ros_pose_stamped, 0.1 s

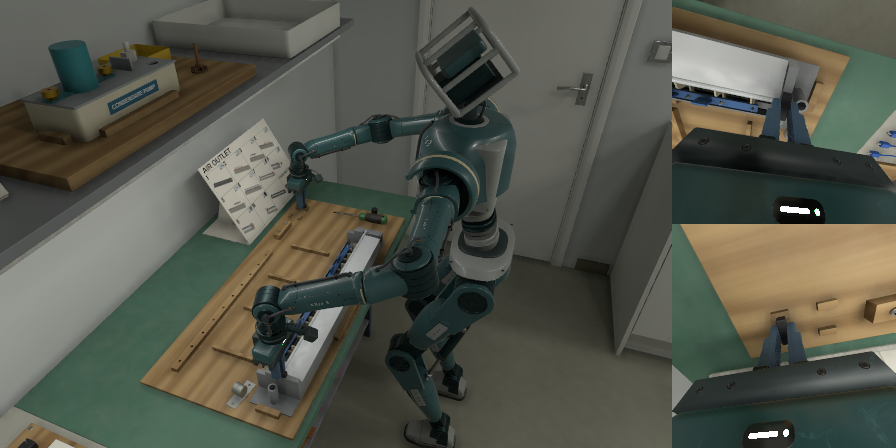R 593 -81 852, 1 0 -100, 0 100 0, 11. L 301 653 912, 0 0 -100, 0 100 0, 11. Base. Camera -116 1262 1828, 32 -75 -58, -93 -37 -3
right_pose: {position: {x: 0.5928, y: -0.0812, z: 0.8516}, orientation: {x: 0.001, y: 1.000, z: 0.001, w: 0.004}}
right_gripper: {position: 0.0108}
left_pose: {position: {x: 0.3010, y: 0.6532, z: 0.9121}, orientation: {x: 0.001, y: 1.000, z: 0.002, w: 0.002}}
left_gripper: {position: 0.0108}
base: {forward: 0.0000, left: 0.0000, turn_left: 0.000}

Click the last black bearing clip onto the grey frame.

right_pose: {position: {x: 0.5929, y: -0.0814, z: 0.8517}, orientation: {x: 0.001, y: 1.000, z: 0.001, w: 0.004}}
right_gripper: {position: 0.0000}
left_pose: {position: {x: 0.3009, y: 0.6528, z: 0.9110}, orientation: {x: 0.002, y: 1.000, z: -0.001, w: 0.000}}
left_gripper: {position: 0.0000}
base: {forward: 0.0000, left: -0.0002, turn_left: 0.000}
